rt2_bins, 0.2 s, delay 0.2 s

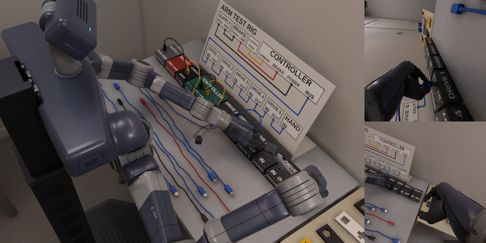R 384 -491 313, 1 34 -94, 100 1 1, 15, tips 15 26 125, 15 68 125, 7 43 74, -10 40 66, -21 39 59. L 556 -197 69, 75 -12 -65, 0 98 -18, 1, tips 14 -36 123, 16 -60 125, 7 -45 63, -10 -43 56, -22 -42 51. Base. Camera -115 -774 1117, 35 57 -74, 85 -53 0

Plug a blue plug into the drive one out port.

0 128 128 128 128 128 128 215 128 128 128 128 128 128 128 128 128 128 128 128 128 128 128 128 128 128 128 128 128 255 127 128 128 128 128 128 128 128 128 128 128 128 128 128 128 128 128 128
